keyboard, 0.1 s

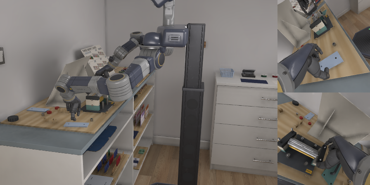R -226 443 1708, -3 99 -15, -98 1 22, 48, tips 15 5 125, 14 89 125, 6 45 62, -10 43 56, -22 41 51. L -311 521 1357, 0 100 0, -4 0 -100, 37, tips 15 -11 112, 16 -82 114, 6 -44 74, -10 -40 66, -21 -39 60. Base. Camera 569, 0 27 96, 100 -1 0

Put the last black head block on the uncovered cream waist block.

R> f6 x15 thumb -1 -9 2 index -1 9 2
